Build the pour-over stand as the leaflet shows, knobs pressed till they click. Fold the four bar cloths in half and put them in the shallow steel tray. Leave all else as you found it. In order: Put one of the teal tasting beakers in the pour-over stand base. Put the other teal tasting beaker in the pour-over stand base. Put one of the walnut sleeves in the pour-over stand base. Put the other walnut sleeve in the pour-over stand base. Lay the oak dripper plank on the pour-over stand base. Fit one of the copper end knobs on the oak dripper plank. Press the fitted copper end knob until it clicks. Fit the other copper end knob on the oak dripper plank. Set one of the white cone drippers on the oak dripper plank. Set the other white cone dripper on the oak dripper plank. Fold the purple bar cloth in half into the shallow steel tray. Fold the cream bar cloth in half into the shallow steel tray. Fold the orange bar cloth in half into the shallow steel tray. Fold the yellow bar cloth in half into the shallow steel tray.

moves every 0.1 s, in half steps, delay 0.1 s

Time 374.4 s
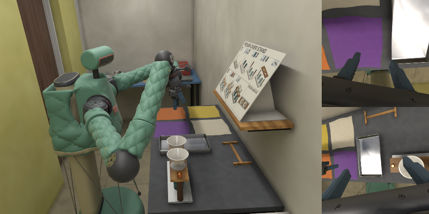C522 R520597529534590527515523404110e458620423 L517646610500600500472500404061e506595736

R480514561499496509500e533476517
R477514558499496509500e526470515
R476516554498496507500e524472515
R477512552498498507500e524470515
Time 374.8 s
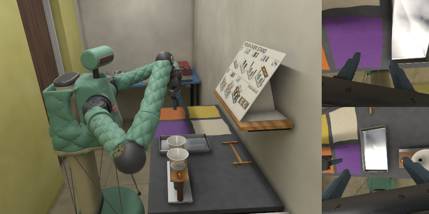C522 R516601541527593527516523404110e463614426 L517646610500600500472500404061e506596736

R476516548498498507500e523472518
R475516544496498508500e520468517
R475514540496500508500e517468513
R473516539496500508500e518468517
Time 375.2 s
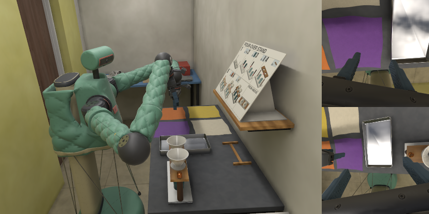C522 R512604551522594525517522404110e468606429 L517646610500600500472500404061e506596736

R472516537494500508500e518468515
R475516532494502508500e513466515
R476516529494502508500e511464513
R475516525496502506500e508470512
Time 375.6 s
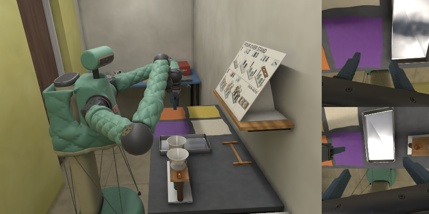C522 R507608558516596521515519403110e470598432 L517646610500600500472500404061e506596736

R474516523496502506500e509470514
R475516521494502506500e509468514
R477514518494504506500e509470516
R478514518494504506500e506470513
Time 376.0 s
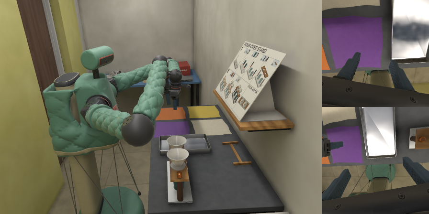C522 R502612563512598517512516402110e471590435 L517646610500600500472500404061e506595736

R478514516494504506500e504468511
R478512511494504506500e502468512
R478512509496504506500e501476510
R480512509495504504500e501476510
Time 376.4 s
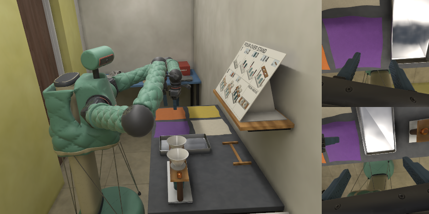C522 R498616565508599512509512401110e471583437 L517646610500600500472500404061e506596736

R482512508495506504500e501476510
R483510506495506504500e501478510
R482510504495504504500e501480510
R484508503495504504500e501478510
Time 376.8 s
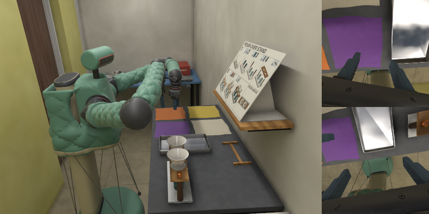C522 R495619566506599509505509400110e471577439 L517646610500600500472500404061e506596736

R484508503495504504500e501480510
R486508502495504504500e501482508
R486508502495506504500e501484508
R488504502e501486508
